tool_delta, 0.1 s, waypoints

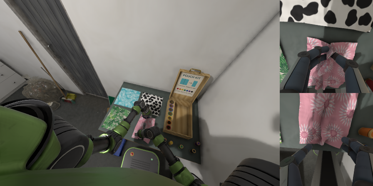R 27 902 178, 3 100 7, 100 -3 -10, 77, tips 0 -47 145, 12 47 147, -12 48 147. L 64 933 360, 0 100 0, 95 0 -30, 0, tips 0 12 146, 12 -1 142, -12 -1 142. Base. Camera 974, 0 82 58, 100 0 0

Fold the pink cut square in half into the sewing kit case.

R497495495497504486487t500508500i500493500m500492500 L500500497501500500500t500499500i500500500m500500500 B500500500
